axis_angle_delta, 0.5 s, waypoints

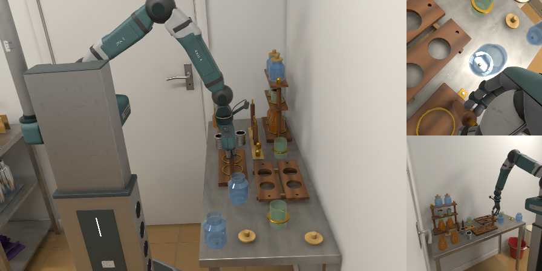R 103 -472 158, 60 1 -80, -80 -3 -60, 24, tips 14 26 124, 24 65 126, 6 66 124. Base. Camera -1188 -505 847, 90 9 -43, 6 -99 -9

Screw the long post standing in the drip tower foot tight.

position: 0.1 -0.1 -0.1; rotation: 0.01 -0.01 -1.00 61.8; gripper: 0.9; thumb: 0.5 1.6 -0.4; index: -0.2 -0.8 -0.2; middle: 0.1 -0.5 -0.1
base: 0.0 0.0 0.0
